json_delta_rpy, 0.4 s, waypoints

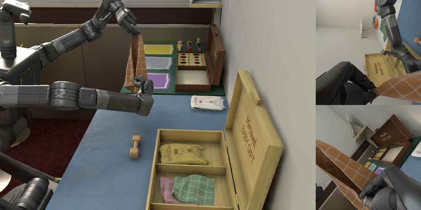R 579 83 1001, -70 71 -2, 71 70 0, 0, tips 15 41 124, 24 46 124, 6 46 125, -10 43 56, -22 42 51. L 585 143 1201, 75 -16 -65, 3 98 -20, 0, tips 17 -41 125, 25 -49 125, 6 -43 123, -10 -43 56, -22 -42 51. Base. Camera 796 -1199 1561, -8 88 -47, 100 8 -1

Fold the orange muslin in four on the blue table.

{"right": {"position": {"x": -2.8, "y": -2.2, "z": 0.7}, "rotation": {"roll": -0.9, "pitch": -0.9, "yaw": -3.0}, "thumb": {"thumb_x": 4.3, "thumb_y": 32.4, "thumb_z": -16.9}, "index": {"index_x": -5.8, "index_y": -14.5, "index_z": -7.5}, "middle": {"middle_x": -2.3, "middle_y": -15.0, "middle_z": -10.2}, "ring": {"ring_x": 0.1, "ring_y": -0.4, "ring_z": 0.1}, "little": {"little_x": 0.7, "little_y": -0.9, "little_z": 0.8}}, "left": {"position": {"x": -0.3, "y": -0.6, "z": -0.5}, "rotation": {"roll": -0.1, "pitch": 0.3, "yaw": 0.7}, "thumb": {"thumb_x": 2.6, "thumb_y": -33.4, "thumb_z": -17.7}, "index": {"index_x": -7.2, "index_y": 16.0, "index_z": -7.7}, "middle": {"middle_x": -1.8, "middle_y": 11.6, "middle_z": -8.0}, "ring": {"ring_x": -0.3, "ring_y": 0.1, "ring_z": 0.0}, "little": {"little_x": 0.7, "little_y": 0.9, "little_z": 0.8}}, "base": {"forward": 0.0, "left": 0.1, "turn_left": 0.0}}
